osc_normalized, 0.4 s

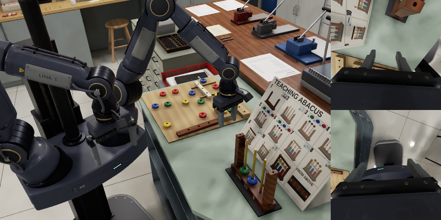R 308 16 1040, 0 0 -100, 0 -100 0, 110. L 321 482 903, 0 0 -100, -10 -100 0, 52. Base. Camera 927 -244 1613, -67 48 -57, 63 77 -9

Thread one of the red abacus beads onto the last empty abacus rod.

[0.000, 0.000, 0.000, 0.000, 0.000, 0.000, -1.00, -0.500, 0.213, -0.258, -0.009, -0.002, 0.158, 0.05, 0.000, 0.000, 0.000]
